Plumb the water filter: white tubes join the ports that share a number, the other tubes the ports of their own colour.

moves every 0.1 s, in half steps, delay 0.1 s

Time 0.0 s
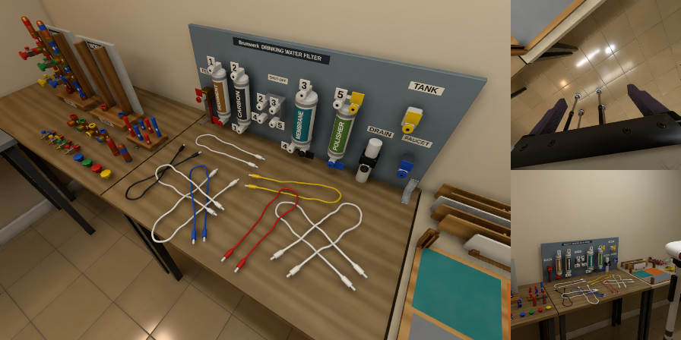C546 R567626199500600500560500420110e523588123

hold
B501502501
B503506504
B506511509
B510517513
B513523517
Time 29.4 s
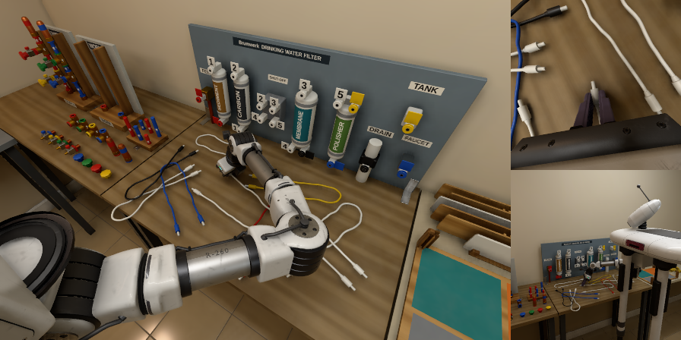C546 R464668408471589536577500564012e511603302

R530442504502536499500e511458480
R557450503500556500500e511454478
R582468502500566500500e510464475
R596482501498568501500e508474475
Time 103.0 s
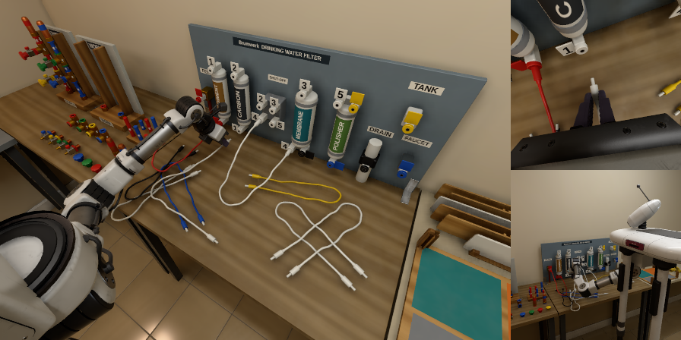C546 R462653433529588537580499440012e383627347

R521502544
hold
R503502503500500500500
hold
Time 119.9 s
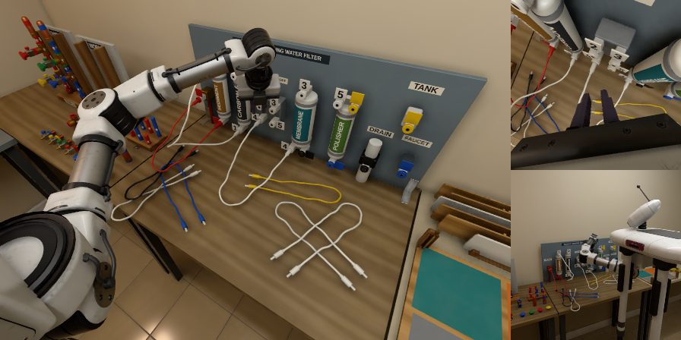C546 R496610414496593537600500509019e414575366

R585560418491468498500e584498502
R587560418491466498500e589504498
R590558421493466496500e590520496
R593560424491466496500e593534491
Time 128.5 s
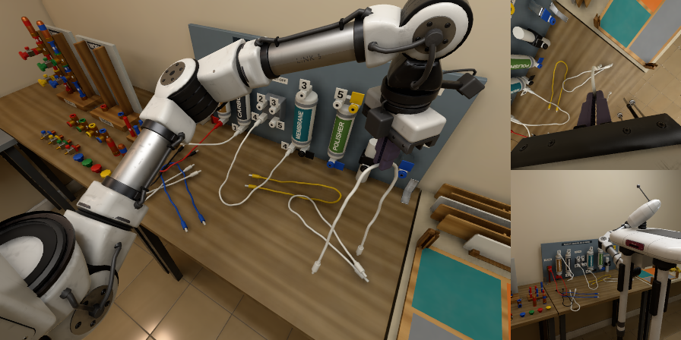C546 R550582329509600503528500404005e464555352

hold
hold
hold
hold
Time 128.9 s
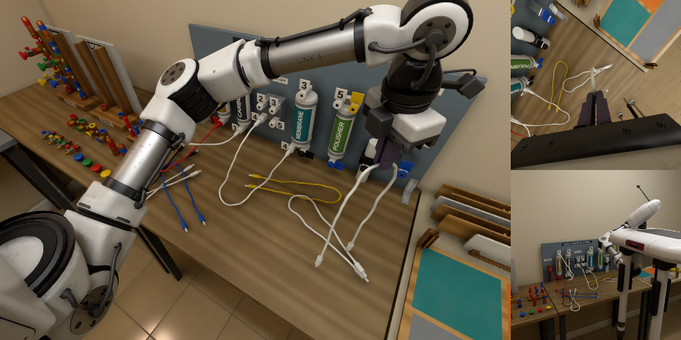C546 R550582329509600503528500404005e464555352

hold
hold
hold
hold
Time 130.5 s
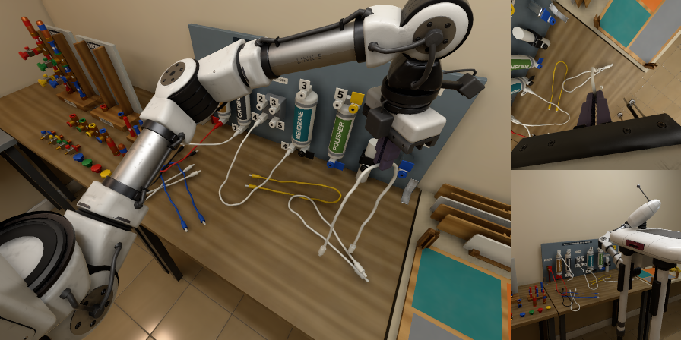C546 R550582329510600503527500404005e464555352

hold
hold
hold
hold
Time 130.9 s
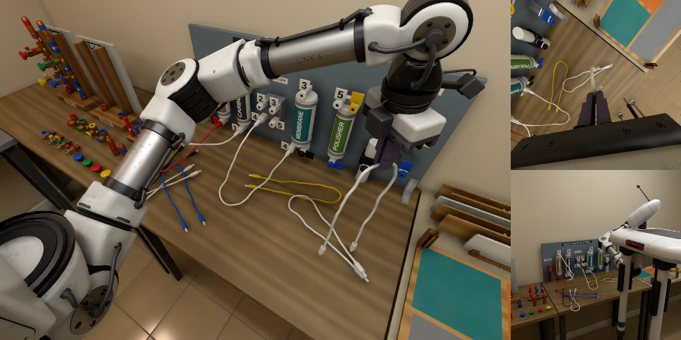C546 R550582329510600503527500404005e464555352

hold
hold
hold
hold
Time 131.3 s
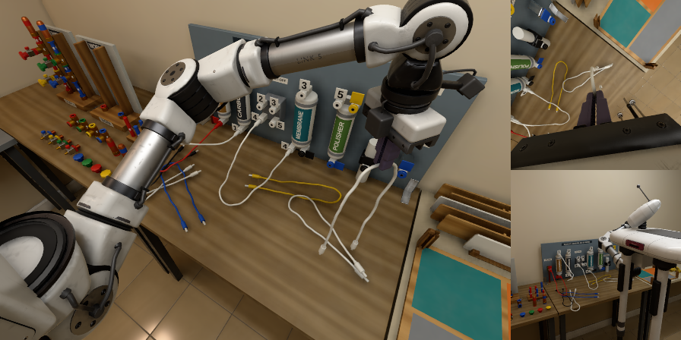C546 R550582329510600503527500404005e464555352

hold
hold
hold
hold
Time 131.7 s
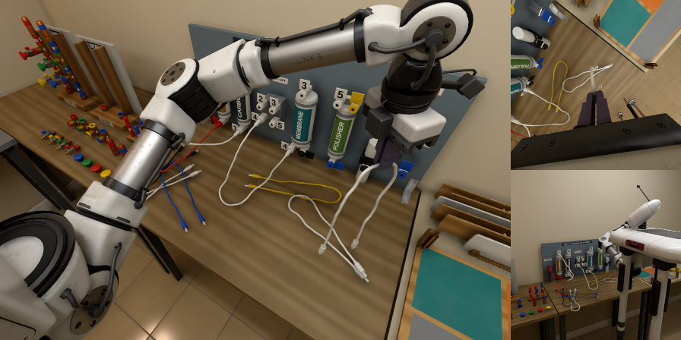C546 R550582329510600503527500404005e464555352

hold
hold
hold
hold
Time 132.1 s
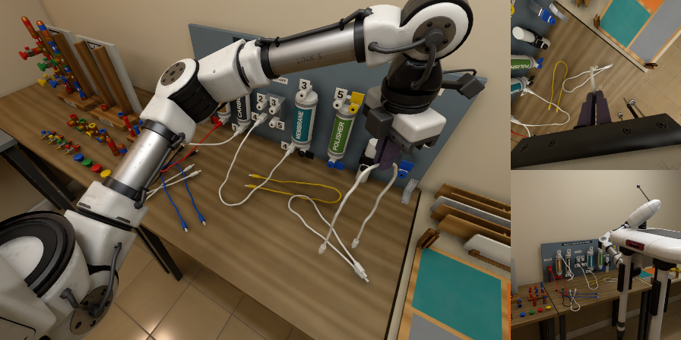C546 R550582329510600503527500404005e464555352

hold
R492502465500486500500
R485506430500468500500
R482512399500454500500e512478482
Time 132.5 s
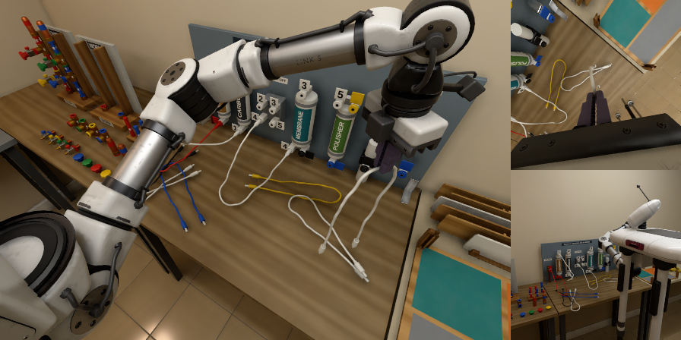C546 R549583325509599503533500406005e464555352

R487520392498448501500e520474476
R495528391498442501500
R498534401499436502500
R488542427501430502500
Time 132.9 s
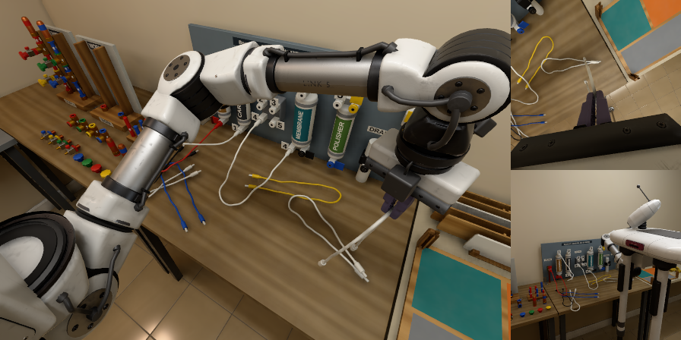C546 R547587304508599507565500424005e468551347

R470550459500430500500e509514502
R441558504499442498500e470530535
R416562536498456501500e434532556
R405566553498470501500e411526560
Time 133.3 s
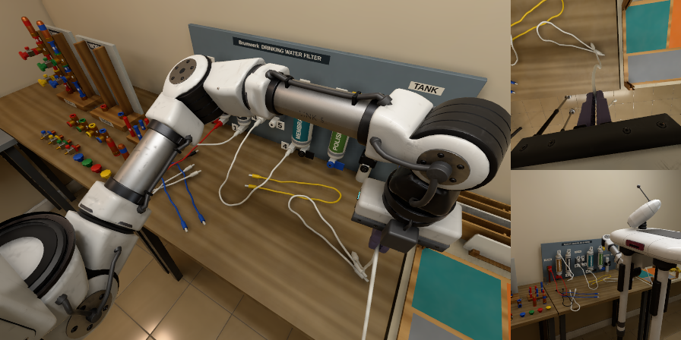C546 R539598298505599510591500459005e469552347

R403570556500478500500e405530555
R410576556501486502500e406536549
R413582553501492502500e406542543
R419586552e409548538
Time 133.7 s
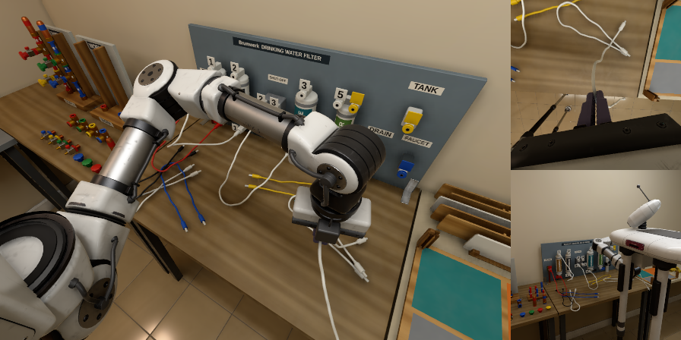C546 R520612309503599510596500472005e451558358

R422590549e407548532
R424594548e406552526
R426596547e407552517
R427596545e408552511
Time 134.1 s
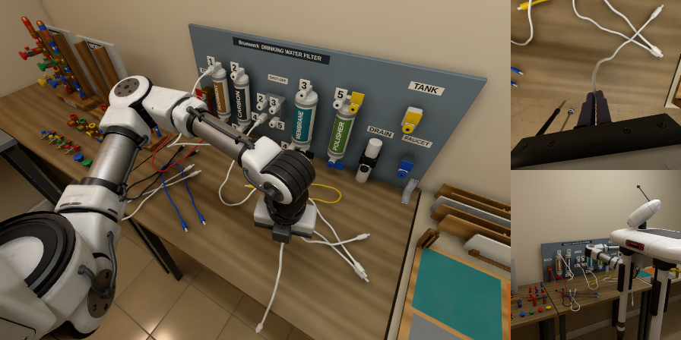C546 R504631318503599510596500472005e432568365

R430598546500498500500e406552505
R430598546e408546496
R430598546
R429594544
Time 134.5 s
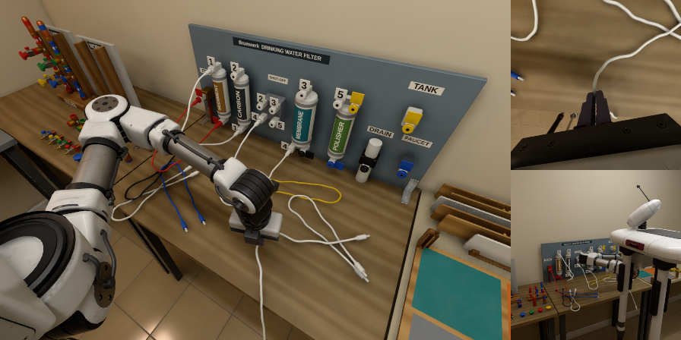C546 R490651328503600509596500473005e413579366

R433586543
R444568536e430522480
R460548528
R479524514
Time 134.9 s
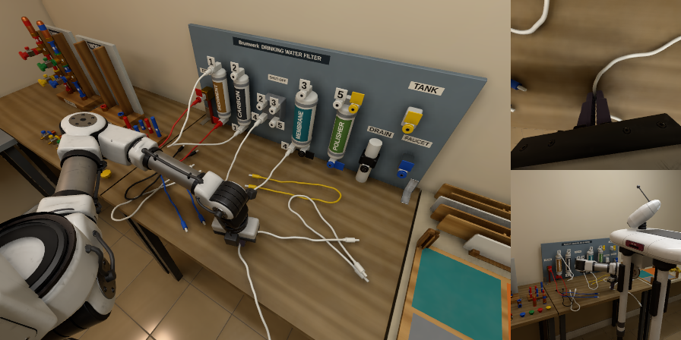C546 R477667335503600509596500473005e396586362

R493508506
hold
hold
hold
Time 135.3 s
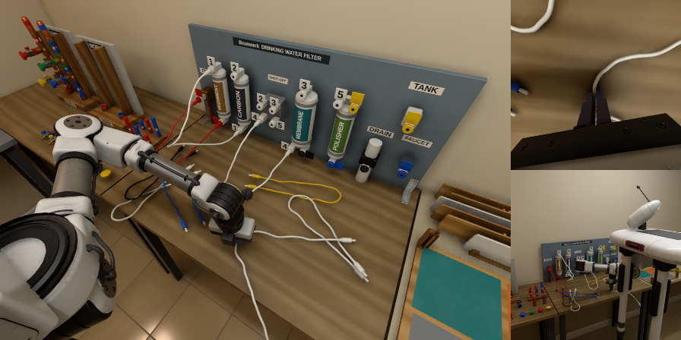C546 R476669337503600509596500473005e392587361

hold
hold
hold
hold
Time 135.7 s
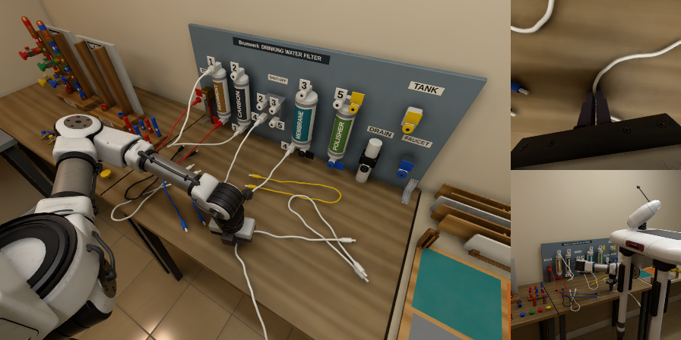C546 R476668337503600509596500473005e392587361

hold
hold
R508466506500508500500
R518428512500514500500
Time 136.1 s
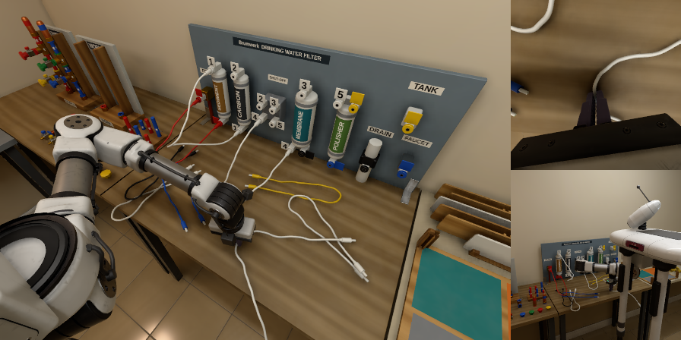C546 R476668337503600509596500473005e392587361

R526396518500518500500e510440497
R532386518500518500500e510434497
R538382517500518500500e516434498
R541382512500516500500
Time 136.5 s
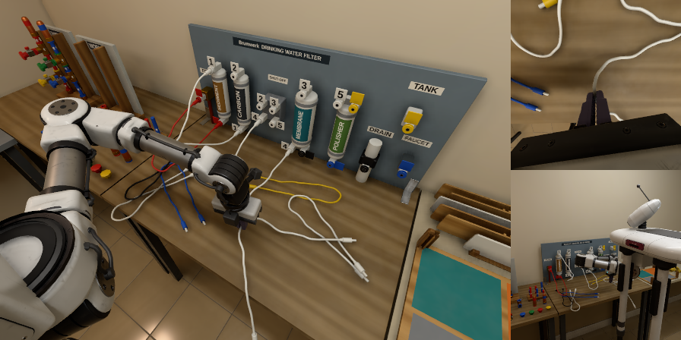C546 R481648340504600509592500461005e394576361

R544380511500514500500
R548382508500510500500
R551384503500508500500e549446499
R555386495500506500500e557442497
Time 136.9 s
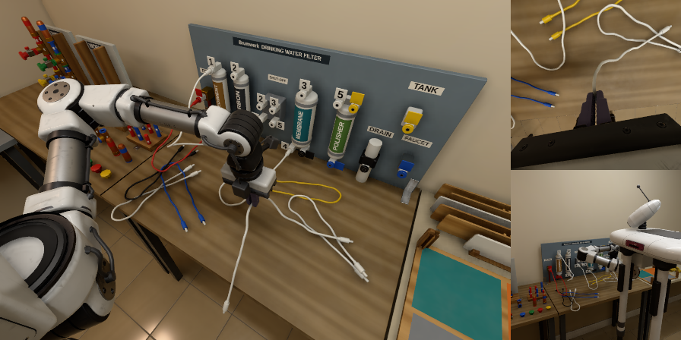C546 R490624342505600509588500453005e399566361

R561390487500506500500e565444496
R565396480500504500500e575448494
R571404466500504500500e586458495
R575414450500504500500e601480499
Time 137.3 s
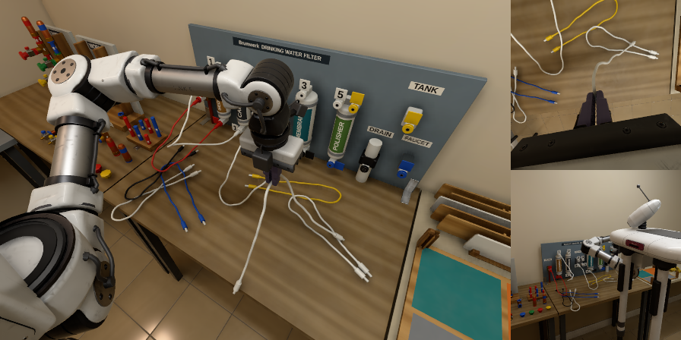C546 R503602339505600509587500450005e412555360

R579432434500504500500
R581448424500504500500
R582464413e611474475
R585474408499502498500e620496475
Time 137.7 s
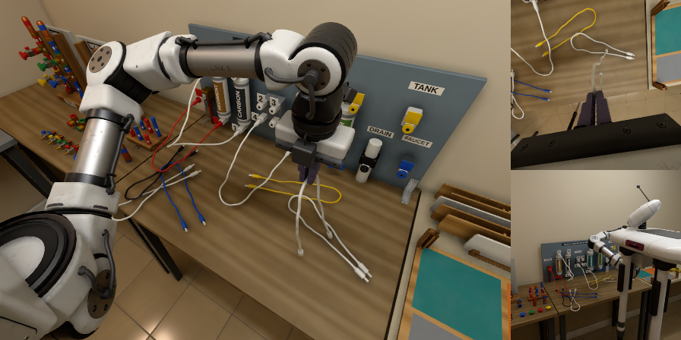C546 R519589326505600509585500448005e433550358

R586486408500502500500
R587494410500504500500
R586496408
R587498410
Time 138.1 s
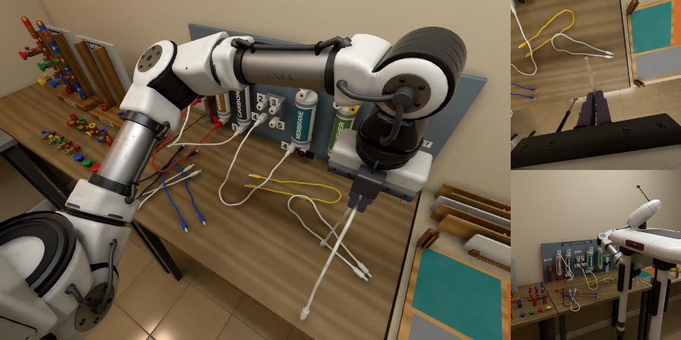C546 R536586307504600509584501446005e457548351

R589500415e603508438
R575502427e589522448
R510508476e524522496
R438512532e449514547
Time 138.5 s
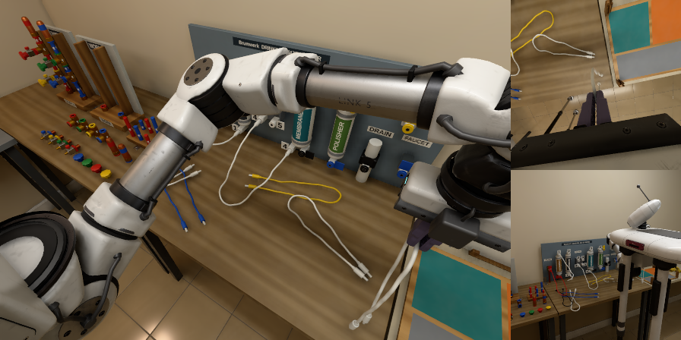C546 R552586291505600509584501446005e478549339

R396516566e403514577
R389522570e394518573
R393536565e392526567
R395544564e385520557
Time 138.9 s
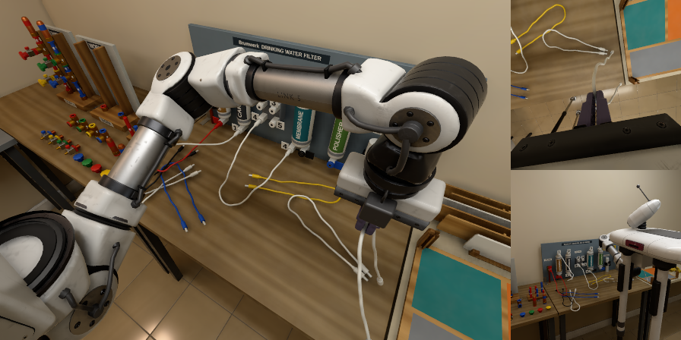C546 R533590303506599508584499446005e464552350

R397552564e381524550
R401558561e383534543
R407568555e390550537
R413576553e394556529
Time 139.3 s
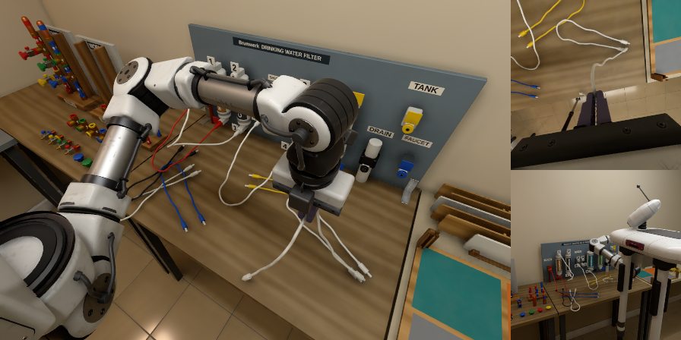C546 R513601315506599508584500446005e441558361

R418586550e398562522
R425590546e402564515
R432598540e408566507
R438602538e411564500
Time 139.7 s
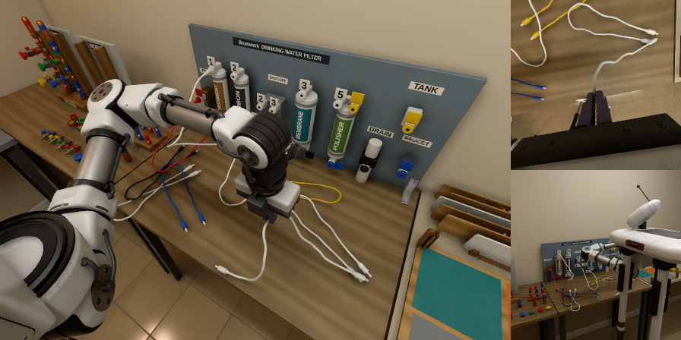C546 R497618324505600508584500446005e420570365

R443608534e415562494
R446610531
R452612528
R456614527
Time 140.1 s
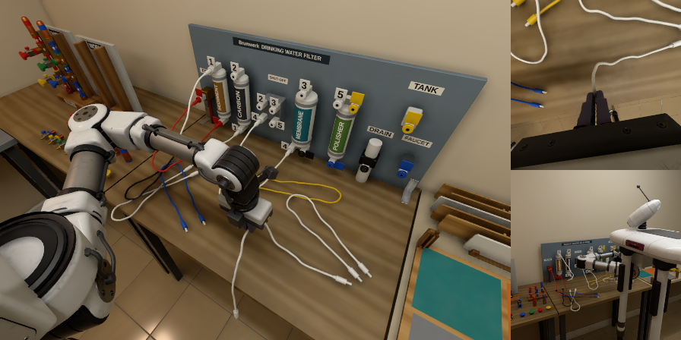C546 R486640331505600508584500446005e403583364

R459614526e440554479
R463608523e450546478
R472588518e460538482
R480562512e473530487
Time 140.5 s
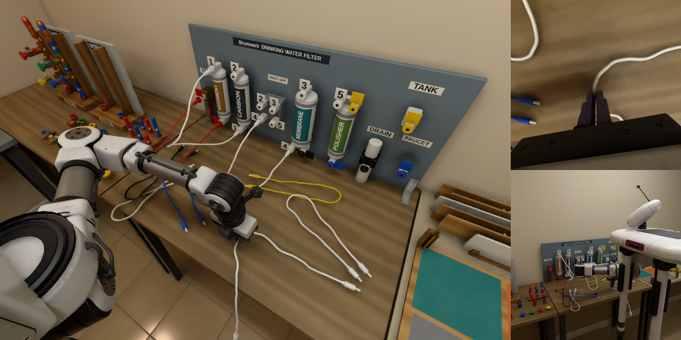C546 R478662335505600508584500446005e391595360

R490532507e488512493
hold
R500500500
hold
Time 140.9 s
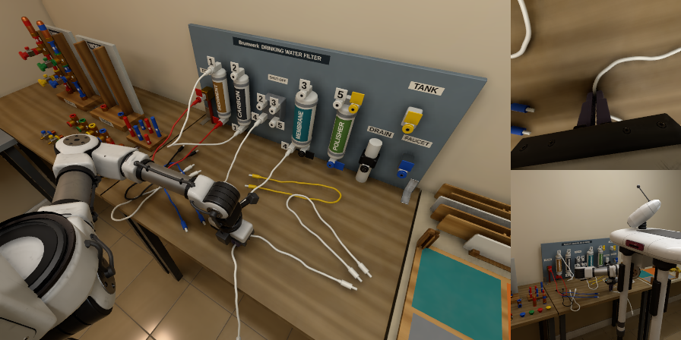C546 R476668337505600508584500446005e387598359

R500500500
hold
hold
hold
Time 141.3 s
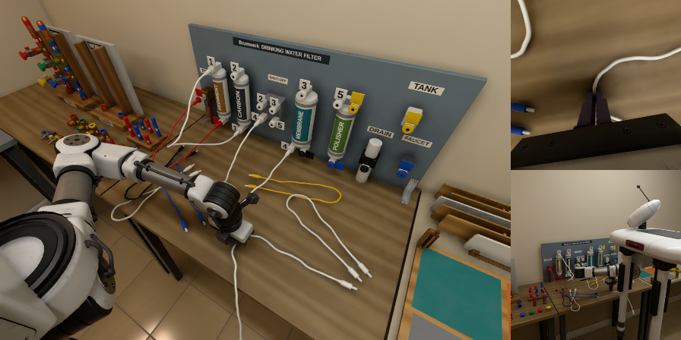C546 R476668337505600508584500446005e387598359

hold
hold
hold
hold
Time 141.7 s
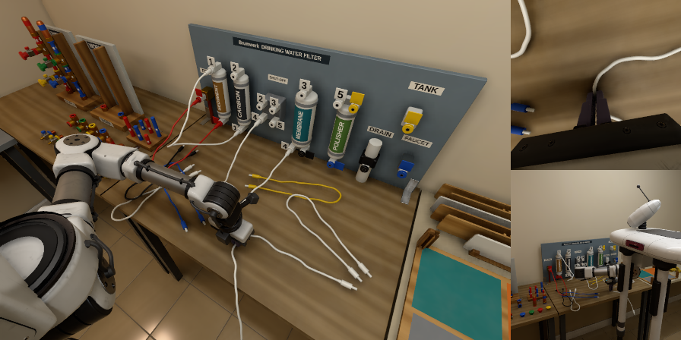C546 R476668337505600508584500446005e387598359

hold
hold
hold
R507468510500502500500
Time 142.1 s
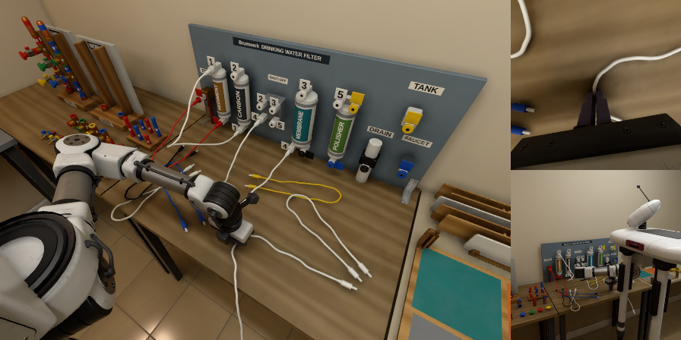C546 R476668337505600508584500446005e387598359

R514436521500504500500
R519410532500506500500
R523402537500506500500e508446508
R524396543500506500500
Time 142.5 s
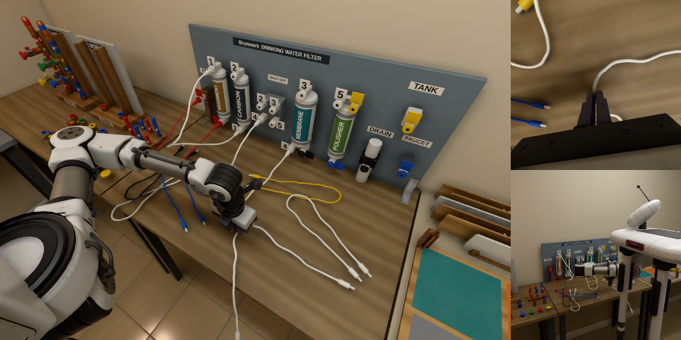C546 R478655341505600508582500443005e388593359

R525398545500508500500
R526400549500508500500
R527402551500508500500e516452504
R526404555500510500500e519452503
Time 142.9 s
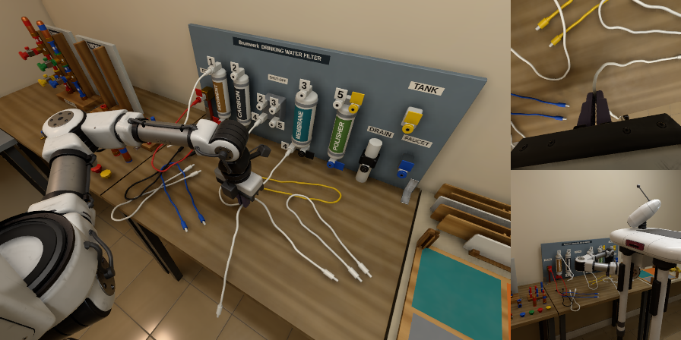C546 R483635350506600507579500439005e391583361

R524406558502510499500e521456502
R523408562500510500500e519462503
R519412567500512500500e519464501
R509422578500516500500e516470500
